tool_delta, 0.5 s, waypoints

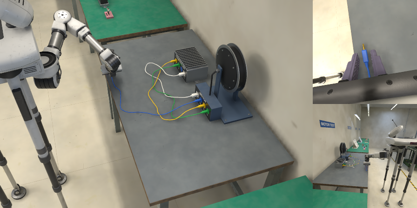R -278 1197 1543, -20 77 61, 95 0 32, 27. Base. Camera 1222, -1 69 73, 100 1 0

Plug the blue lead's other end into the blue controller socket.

R497500508500500499473 B500500500
